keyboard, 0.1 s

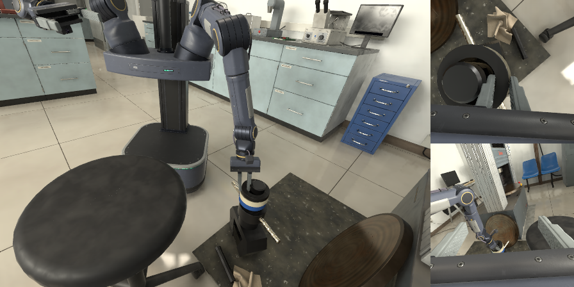R -377 32 627, 88 7 -47, -48 21 -85, 110. L 160 542 543, 9 94 -32, -99 12 7, 22. Camera 900, 4 54 84, 100 -8 0

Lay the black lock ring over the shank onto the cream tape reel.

L> z15
